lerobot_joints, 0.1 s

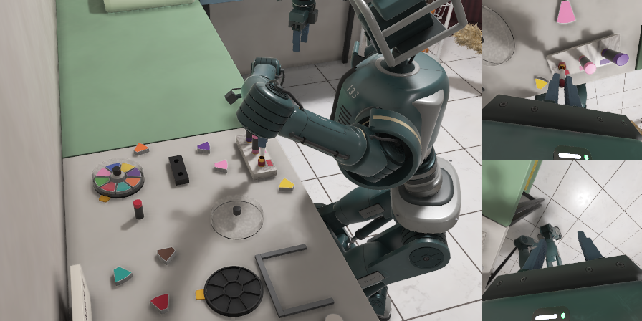R joints 139 83 -110 123 -68 111 -125, 305 -358 173, -1 0 -100, -20 -98 0, 60. L joints 128 29 -112 122 -62 72 -97, 330 78 106, 0 0 -100, 0 -100 0, 12. Torso joints 254. Base. Camera 128 1138 938, 18 -74 -64, -97 -24 0
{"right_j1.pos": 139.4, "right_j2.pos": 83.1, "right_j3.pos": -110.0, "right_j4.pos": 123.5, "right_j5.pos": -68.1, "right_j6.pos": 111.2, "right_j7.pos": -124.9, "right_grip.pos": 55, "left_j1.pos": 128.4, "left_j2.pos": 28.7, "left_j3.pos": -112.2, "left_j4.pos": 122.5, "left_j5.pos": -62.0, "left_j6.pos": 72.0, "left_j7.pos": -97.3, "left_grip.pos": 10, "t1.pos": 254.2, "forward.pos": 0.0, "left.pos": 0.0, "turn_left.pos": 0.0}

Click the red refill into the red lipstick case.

{"right_j1.pos": 139.4, "right_j2.pos": 83.1, "right_j3.pos": -110.0, "right_j4.pos": 123.5, "right_j5.pos": -68.1, "right_j6.pos": 111.2, "right_j7.pos": -124.9, "right_grip.pos": 55, "left_j1.pos": 128.2, "left_j2.pos": 28.7, "left_j3.pos": -112.4, "left_j4.pos": 122.6, "left_j5.pos": -62.5, "left_j6.pos": 71.7, "left_j7.pos": -97.2, "left_grip.pos": 0, "t1.pos": 254.3, "forward.pos": -0.1, "left.pos": 0.0, "turn_left.pos": 0.0}
